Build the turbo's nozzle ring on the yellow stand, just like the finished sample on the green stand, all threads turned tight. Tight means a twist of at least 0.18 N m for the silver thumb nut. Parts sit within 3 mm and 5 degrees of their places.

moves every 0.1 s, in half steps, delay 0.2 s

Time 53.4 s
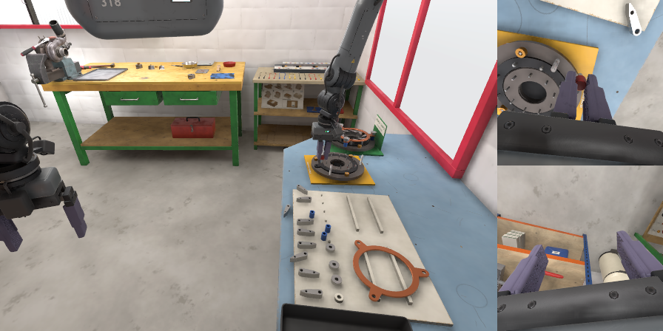C531 R409592339500600500595500530094e340501337 L568627475500600500400500506015e586484466

L501526528
L500534512
L499534504
L500530500
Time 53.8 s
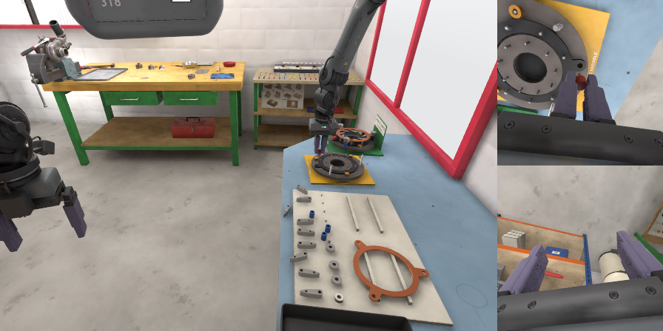C531 R409592339500600500595500530094e340501337 L568630488500600500400500505015e585489467

L500522500
L500512500e499516492
L500506500
hold
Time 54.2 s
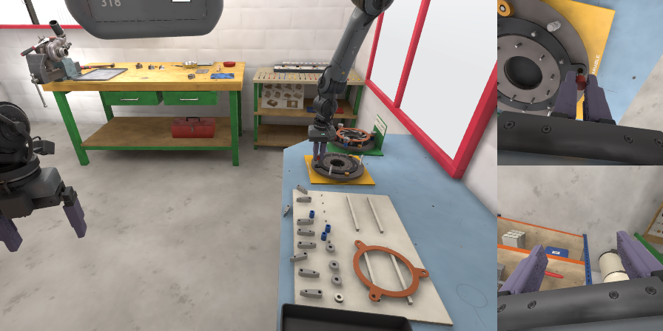C531 R409592339500600500595500530094e340501337 L568637488500600500400500505015e584496467

hold
hold
L500502500
L500504500
L500510500
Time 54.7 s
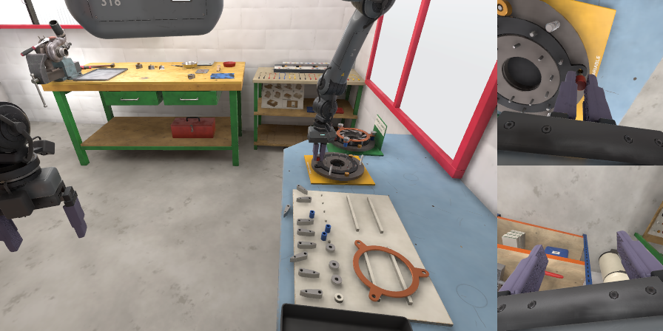C531 R409592339500600500595500530094e340501337 L568638488500600500400500505015e584497466

L500514500
L500518500
L500518500
L500516500
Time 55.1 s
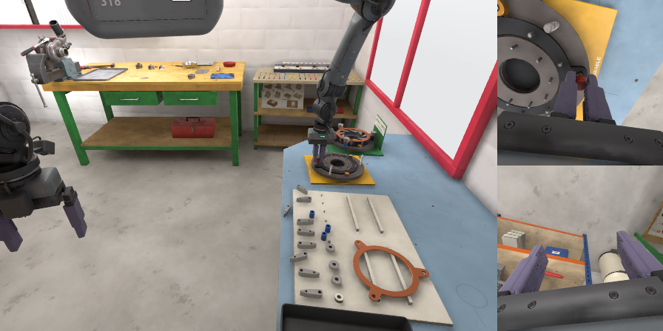C531 R409592339500600500595500530094e340501337 L568640488500600500400500505015e583499466

L500514500
L500508502
L500504502
hold
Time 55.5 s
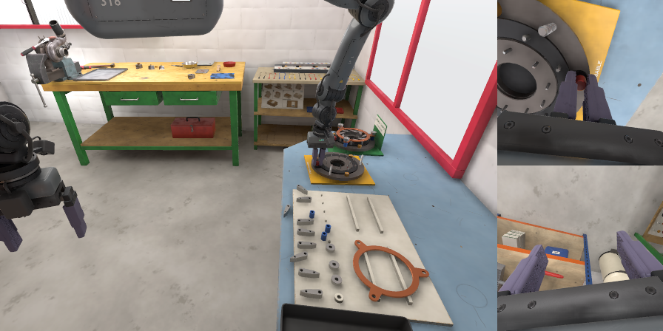C531 R409592339500600500595500530094e340501337 L568643488500600500400500505015e582503466

hold
L500502502500500500510
L500502502500500500508
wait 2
L500500500
